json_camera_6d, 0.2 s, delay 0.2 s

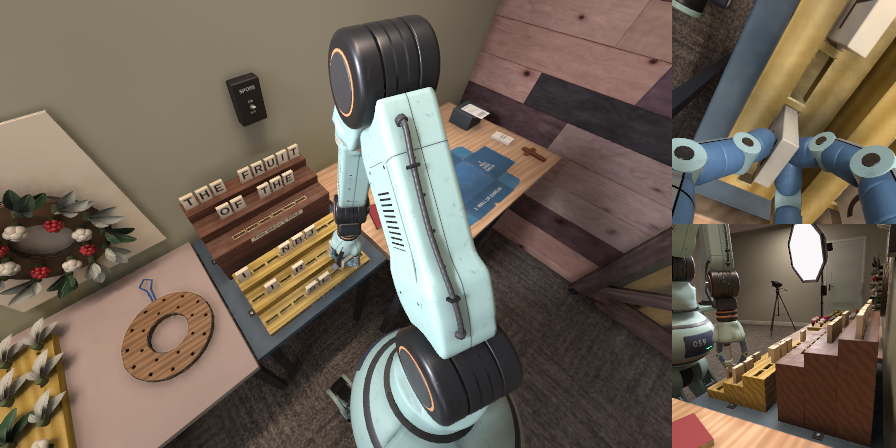R 32 111 824, 0 59 81, -63 -63 45, 5, tips 0 -15 145, 5 7 142, -6 7 143. Base. Camera 790, 0 -59 -80
{"arm": {"position": [0.032, 0.111, 0.824], "rotation": [-0.778, 0.508, -0.370, -0.629, -0.632, 0.454], "gripper": 0.005, "thumb": [0.000, -0.015, 0.145], "index": [0.005, 0.007, 0.142], "middle": [-0.006, 0.007, 0.143]}, "base": [0.000, 0.000, 0.000]}

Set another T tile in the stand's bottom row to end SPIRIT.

{"arm": {"position": [0.030, 0.083, 0.790], "rotation": [-0.778, 0.508, -0.370, -0.629, -0.632, 0.454], "gripper": 0.020, "thumb": [0.000, 0.011, 0.129], "index": [-0.019, -0.011, 0.119], "middle": [0.018, -0.011, 0.120]}, "base": [0.000, 0.000, 0.000]}
